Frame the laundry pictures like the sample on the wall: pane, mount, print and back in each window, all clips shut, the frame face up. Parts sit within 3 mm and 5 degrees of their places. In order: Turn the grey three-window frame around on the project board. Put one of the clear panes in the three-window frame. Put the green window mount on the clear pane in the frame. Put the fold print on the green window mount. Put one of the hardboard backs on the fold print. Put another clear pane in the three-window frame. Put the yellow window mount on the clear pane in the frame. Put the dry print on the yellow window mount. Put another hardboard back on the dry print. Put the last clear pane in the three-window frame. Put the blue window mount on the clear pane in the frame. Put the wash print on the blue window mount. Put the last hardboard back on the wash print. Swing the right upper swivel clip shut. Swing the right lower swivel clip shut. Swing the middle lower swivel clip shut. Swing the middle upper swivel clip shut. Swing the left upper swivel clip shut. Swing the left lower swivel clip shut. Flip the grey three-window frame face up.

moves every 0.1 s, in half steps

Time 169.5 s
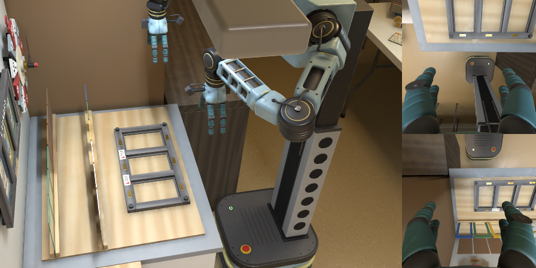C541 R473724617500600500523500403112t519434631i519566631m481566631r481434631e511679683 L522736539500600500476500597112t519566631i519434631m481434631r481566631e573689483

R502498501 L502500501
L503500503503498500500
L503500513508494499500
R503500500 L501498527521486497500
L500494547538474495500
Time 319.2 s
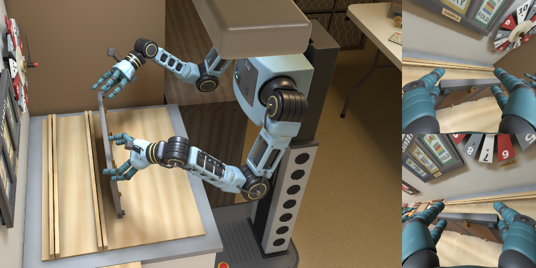C541 R429748582437541434454549574084t519450631i519551631m481561629r481450631e520768644 L450748501413540528506451587085t519551631i519450631m481438629r481550631e555770503

R559516498489498501500e561516514 L551516532508502506500
R578520500493498486500 L567520538512504492500
R590526502494496476500 L578526541517504483500
R598536504496496471500 L586538543519504477500
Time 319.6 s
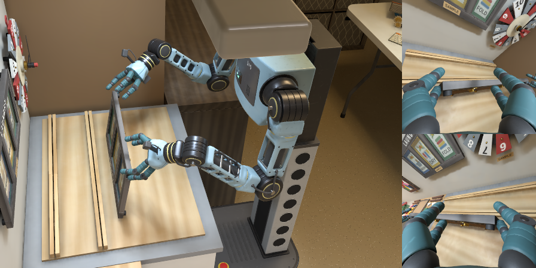C541 R442750586438544435457549576084t519450631i519551631m481559629r481450631e530770648 L463750504415544527503451587085t519551631i519450631m481441629r481550631e566772506

R600546505494496469500 L588548545521504475500
R595560501496496468500 L583560544521504475500
R588570501496496468500 L576570543522504474500
R579582499496496468500 L568582541520504473500
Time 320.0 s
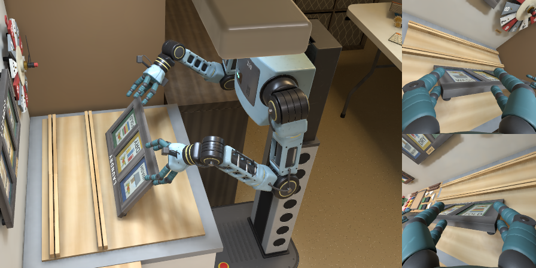C541 R458760590446556438465552578084t519450631i519551631m481559629r481450631e543771652 L479760508422556529494448585085t519551631i519450631m481441629r481550631e579773510

R571588497494496469500 L559588536519504474500
R562594494494496469500 L550594534519504477500
R553594492494498469500 L541594532519502477500
R542594491495498472500 L531594528518502479500
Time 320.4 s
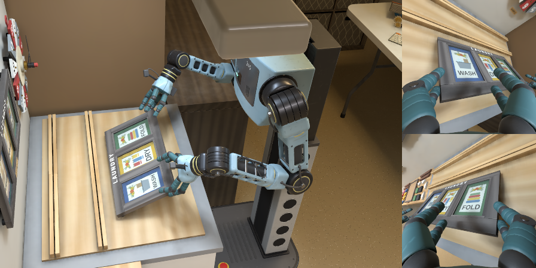C541 R468776592456566439473555579084t519450631i519551631m481560629r481450631e555769654 L488776510432566532486445583085t519551631i519450631m481439629r481550631e591772514

R532590487493500474500 L518590525517500480500
R521584484494500476500 L509584523516500484500
R514574483493500481500 L503574521516500487500
R510556482493500486500 L500556521
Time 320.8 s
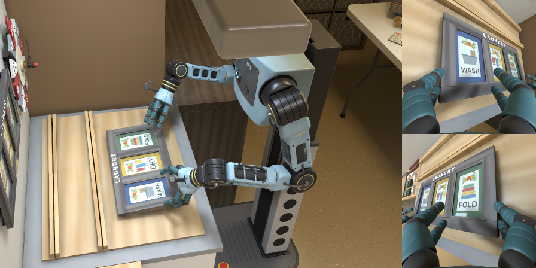C541 R470790593463572441479556580084t519450631i519551631m481560629r481450631e559769654 L491790511439572534481445581085t519551631i519450631m481439629r481550631e594771515

R508536481 L497536519513500497500
R508518481 L496518520
L496508520
hold
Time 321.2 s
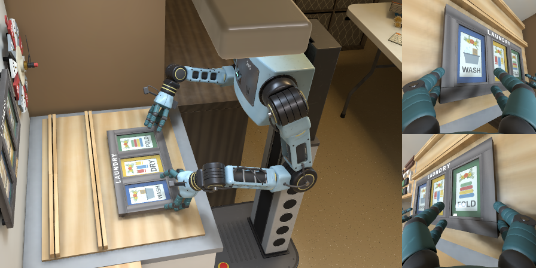C541 R471793593464573441479555581084t519450631i519551631m481560629r481450631e559768654 L491793511440572535480445581085t519551631i519450631m481439629r481550631e595771516

R505504481
L495504519
R504504483t500493500i500506500m500453501r500494500 L496504517t500506500i500493500m500548501r500506500
R502502494t500484500i500516500m500462508r500484500 L498504506t500515500i500484500m500538508r500516500
R499502507m500466509 L501504493t500514500m500535509
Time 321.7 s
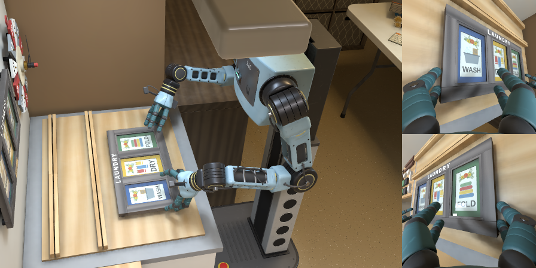C541 R471793594464573441479555581105t519439631i519560631m481559631r481440632e559768654 L492793511440572535480445581105t519561631i519440632m481440631r481560632e595771515

R497504516m500469509 L503504484m500532509
R495506519i500503500m500472506 L504504480m500528506
R492502519m500478504 L505502478m500522504
R492494519m500485502e500494516 L505494478m500516502
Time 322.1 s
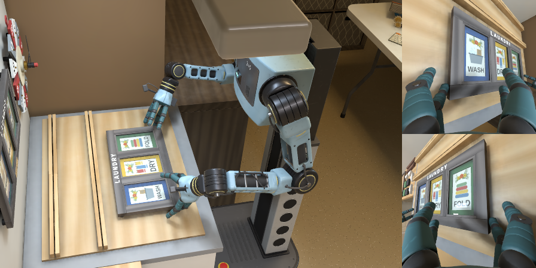C541 R470793598465571439480558579112t519434631i519566631m481546638r481434631e559768656 L493793506440571537480442579112t519566631i519434631m481454638r481566631e595771514

R492470516494502501500m500492501e493496515 L503472481m500509501
R491444514495502503500m500498500 L497444485502500504500m500502500
R482418509495500509500m500506499 L489418483499500510500m500494499
R474406507494500513500m500518495 L480404481497500513500m500482496
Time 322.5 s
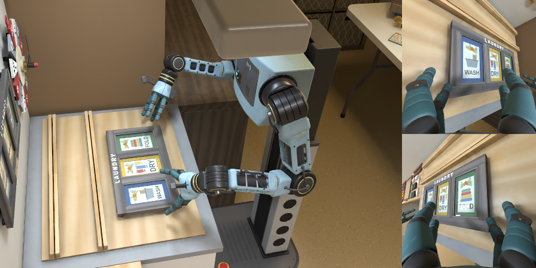C541 R468785600463569438480559578112t519434631i519566631m481543638r481434631e557767658 L492785504439569537481441579112t519566631i519434631m481457638r481566631e593771511

R463402503495500519500m500521494 L471402478496500517500m500479494
R459408502493500520500m500518494 L467408480496500520500m500482494
R464424499495500519500 L470424483496500520500m500489496
R474442499496500515500 L477442486497500516500
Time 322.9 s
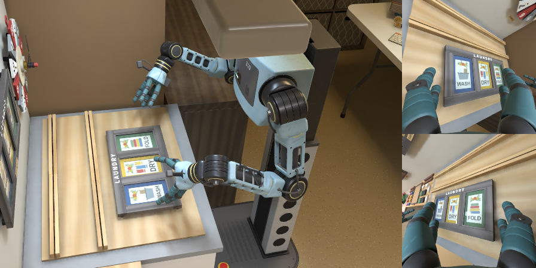C541 R460768600456562436473559576112t519434631i519566631m481564632r481434631e550768659 L486768500431563536488441580112t519566631i519434631m481436632r481566631e585772506

R487466500497500510500 L488466493497500510500m500497499
hold
hold
Rm500501500
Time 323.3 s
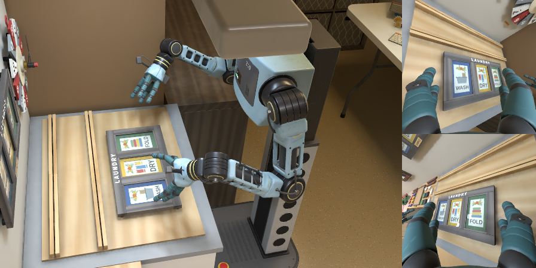C541 R459765600454560435471559575112t519434631i519566631m481565631r481434631e548768659 L484765499429561535490442581112t519566631i519434631m481434631r481566631e583772505

hold
hold
hold
hold
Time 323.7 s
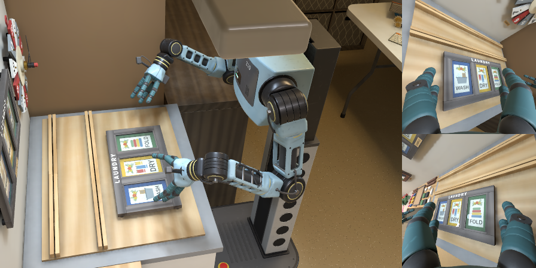C541 R459765600454560435471559575112t519434631i519566631m481566631r481434631e548768659 L484765499429561535490442581112t519566631i519434631m481434631r481566631e583772505

hold
hold
hold
hold
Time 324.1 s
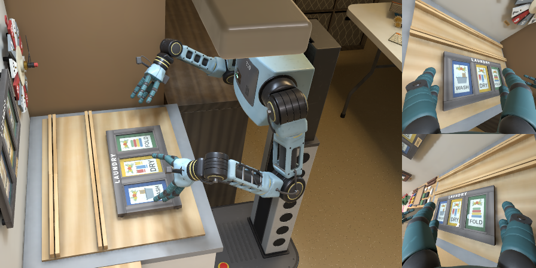C541 R459765600454560435471559575112t519434631i519566631m481566631r481434631e548768659 L484765499429561535490442581112t519566631i519434631m481434631r481566631e583772505

done
